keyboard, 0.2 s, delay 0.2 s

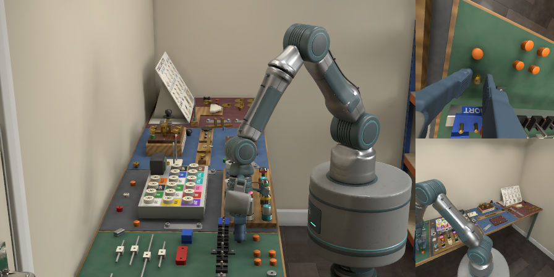R 86 839 1606, -1 97 -22, -4 -22 -97, 26. Base. Camera 1626, 0 32 95, 100 1 0

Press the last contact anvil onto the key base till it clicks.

> f1 w1 x5
